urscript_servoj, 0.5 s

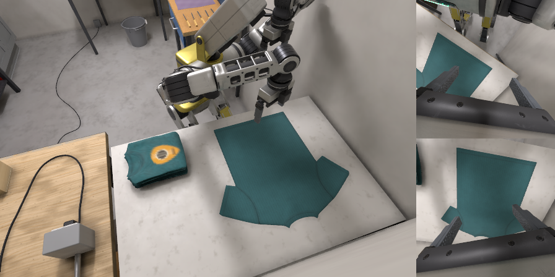R joints 136 15 -103 79 -47 98 -118, 402 -36 268, 0 0 -100, 0 100 0, 110. L joints 157 44 -99 113 149 -105 73, 232 155 308, 0 0 -100, 0 100 0, 110. Torso joints 242. Base. Camera 675 -508 856, -45 33 -83, 63 78 -3
servoj([2.3686, 0.2596, -1.8064, 1.3855, -0.8175, 1.7142, -2.0542]) # right
rq_move(0) # right
servoj([2.7357, 0.7655, -1.7350, 1.9657, 2.6042, -1.8378, 1.2779]) # left
rq_move(0) # left
set_torso([0.242])
set_base([0.000, 0.000, 0.0000])

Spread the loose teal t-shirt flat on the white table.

servoj([2.3448, 0.3871, -1.8413, 1.4664, -0.8734, 1.7007, -2.0768]) # right
rq_move(23) # right
servoj([2.6229, 0.6885, -1.6769, 1.9767, 2.5448, -1.7627, 1.2948]) # left
rq_move(35) # left
